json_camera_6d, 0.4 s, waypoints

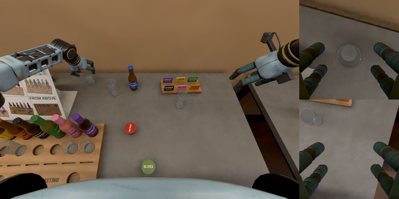R 331 -66 448, -6 27 96, 98 -16 11, 66, tips 19 -41 131, 19 41 131, -19 41 131, -19 -41 131. L -365 -162 740, -10 16 98, 97 -22 13, 66, tips 19 41 131, 19 -41 131, -19 -41 131, -19 41 131. Base. Head 0 57. Camera 1466, 0 -54 -84
{"right": {"position": [0.331, -0.066, 0.448], "rotation": [-0.186, -0.948, 0.258, 0.981, -0.163, 0.109], "gripper": 0.066, "thumb": [0.019, -0.041, 0.131], "index": [0.019, 0.041, 0.131], "middle": [-0.019, 0.041, 0.131], "ring": [-0.019, -0.041, 0.131]}, "left": {"position": [-0.365, -0.162, 0.740], "rotation": [-0.233, -0.963, 0.138, 0.967, -0.216, 0.133], "gripper": 0.066, "thumb": [0.019, 0.041, 0.131], "index": [0.019, -0.041, 0.131], "middle": [-0.019, -0.041, 0.131], "ring": [-0.019, 0.041, 0.131]}, "base": [0.000, 0.000, 0.000], "head": [0.002, 0.999]}

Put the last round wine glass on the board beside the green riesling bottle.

{"right": {"position": [0.331, -0.066, 0.448], "rotation": [-0.186, -0.948, 0.259, 0.981, -0.163, 0.109], "gripper": 0.066, "thumb": [0.019, -0.041, 0.131], "index": [0.019, 0.041, 0.131], "middle": [-0.019, 0.041, 0.131], "ring": [-0.019, -0.042, 0.131]}, "left": {"position": [-0.365, -0.158, 0.747], "rotation": [-0.233, -0.964, 0.132, 0.967, -0.216, 0.135], "gripper": 0.060, "thumb": [0.018, 0.036, 0.131], "index": [0.019, -0.036, 0.131], "middle": [-0.019, -0.037, 0.131], "ring": [-0.019, 0.036, 0.131]}, "base": [0.000, 0.000, 0.000], "head": [0.003, 0.999]}
